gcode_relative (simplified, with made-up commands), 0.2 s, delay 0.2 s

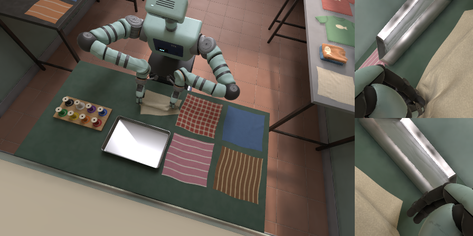R 478 -66 835, 0 0 -100, 100 0 0, 32, tips 12 17 104, 18 61 105, 3 62 105. L 441 121 811, 0 0 -100, -100 0 0, 0, tips 13 -41 101, 18 -47 105, 4 -47 104. Base. Camera 960 219 1754, -42 -4 -91, -27 96 8

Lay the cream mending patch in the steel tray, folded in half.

T1 G91 G1 X0.0 Y0.0 Z0.0 A0.0 B0.0 C0.0 S32.0
T2 G91 G1 X0.0 Y0.0 Z0.0 A0.0 B0.0 C0.0 S29.5
